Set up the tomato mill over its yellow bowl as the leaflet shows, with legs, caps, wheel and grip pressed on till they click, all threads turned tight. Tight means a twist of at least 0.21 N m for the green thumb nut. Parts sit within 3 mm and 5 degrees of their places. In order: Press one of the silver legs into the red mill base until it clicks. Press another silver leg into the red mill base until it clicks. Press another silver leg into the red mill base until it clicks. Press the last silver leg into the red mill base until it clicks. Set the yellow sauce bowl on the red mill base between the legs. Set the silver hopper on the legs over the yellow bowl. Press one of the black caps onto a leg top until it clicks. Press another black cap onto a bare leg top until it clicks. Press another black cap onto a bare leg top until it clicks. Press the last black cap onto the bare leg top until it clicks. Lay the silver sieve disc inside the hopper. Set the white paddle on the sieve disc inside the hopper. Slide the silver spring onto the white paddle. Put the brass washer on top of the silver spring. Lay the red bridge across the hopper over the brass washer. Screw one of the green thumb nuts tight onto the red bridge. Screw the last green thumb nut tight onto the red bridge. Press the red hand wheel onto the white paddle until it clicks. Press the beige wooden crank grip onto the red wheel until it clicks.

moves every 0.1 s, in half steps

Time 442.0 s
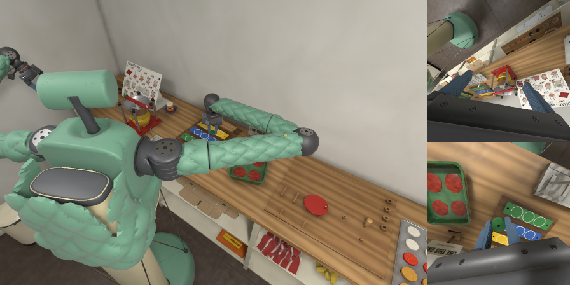C544 R491722497500600500400500504027e585659414 L254671536542590505488500599110e198665419

R411478563500478500500
R411480563500478502500e459486632
R411480561502478502500e447484630
R414478559502480500500e442486625
R412478559502480500500e439490620
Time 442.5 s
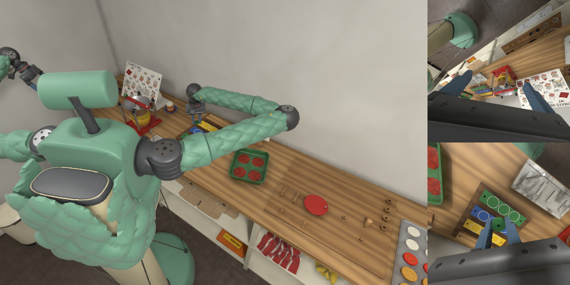C544 R467717514500600499401500484027e574656448 L254671536542590505488500599110e198665419

R410480558502478500500e432492618
R408484556500480500500e426492613 Le502498511
R406486555500482500500e423490608
R406490555500482502500e419494601
R409486554502480502500
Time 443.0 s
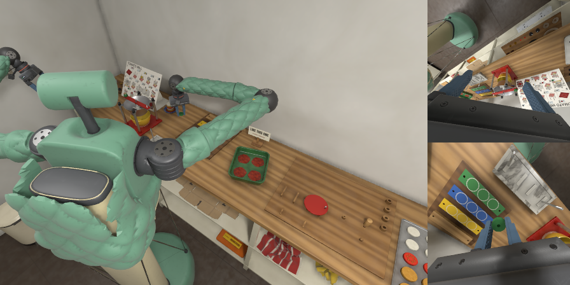C544 R441713530500600499406500467027e556653476 L254671536542590505488500599110e198665419

R407492552502478500500
R405490551502480500500
R403492551502480500500
R403490551502478500500e404500577
R404492549502478500500e398496572
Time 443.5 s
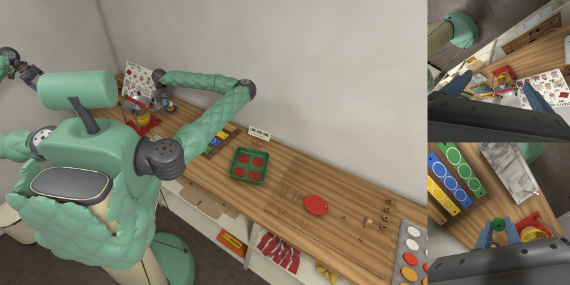C544 R415712544501600499414500449027e533652497 L254671536542590505488500599110e198665419

R406492547502478502500e400496564
R404492547500476502500
R406488547500476500500
R413492543502480500500
R425496537502486500500
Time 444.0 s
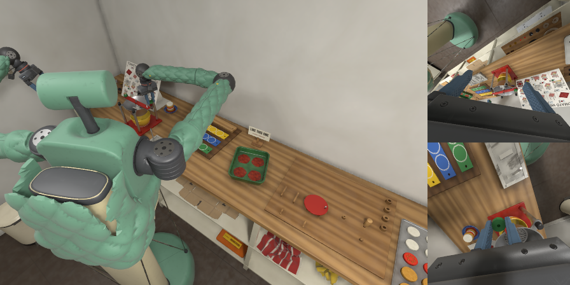C544 R392710556501600499426500433027e508651512 L254671536542590505488500599110e198665419

R447500525502492502500
R466502515502494502500
R487502505
hold
hold
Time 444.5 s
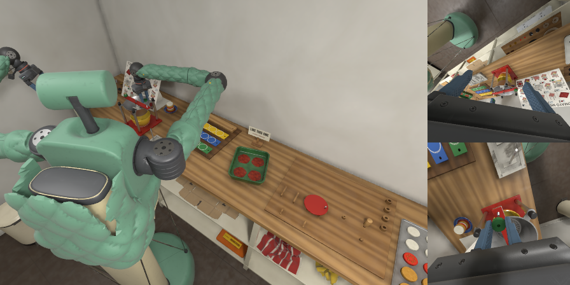C544 R381711562500600500430500429027e500652515 L255671536542591505488500599110e198665419

hold
hold
hold
R503496497
hold
